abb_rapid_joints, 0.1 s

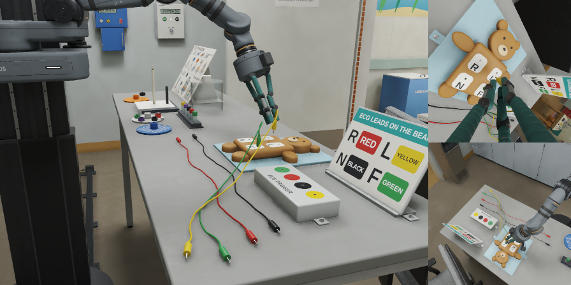R joints -79 0 69 57 -48 48 96, 311 699 965, 43 22 -88, 3 97 25, 15. Torso joints 885. Base. Camera 1302 194 1232, -91 30 -30, 31 95 0
MoveAbsJ [-78.9,0.0,69.1,56.9,-47.5,47.6,95.7], vmax, fine, tool0;
g_MoveTo 15.2;
Set_torso [885.4];
Set_base [0.0,0.0,0.0];

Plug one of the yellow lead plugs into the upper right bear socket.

MoveAbsJ [-80.6,1.1,73.1,57.1,-58.9,43.9,106.8], vmax, fine, tool0;
g_MoveTo 0.0;
